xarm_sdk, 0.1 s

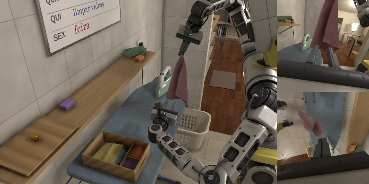R 388 -82 1274, 31 -4 -95, 94 13 30, 2. L 399 53 1074, -7 -99 9, -100 6 -7, 28. Base. Camera 236 941 1653, 30 -81 -50, -94 -33 -2
right.set_servo_cartesian([387.8, -81.9, 1274.0, 162.5, 4.3, 96.6])
right.set_gripper_position(14)
left.set_servo_cartesian([398.6, 52.9, 1074.0, -40.4, -83.6, 126.6])
left.set_gripper_position(215)
base.move(0.0, 0.0, 0.0)

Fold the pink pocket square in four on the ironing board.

right.set_servo_cartesian([388.6, -80.4, 1274.1, 164.6, 10.4, 98.3])
right.set_gripper_position(26)
left.set_servo_cartesian([398.6, 53.0, 1073.9, -40.6, -83.5, 126.8])
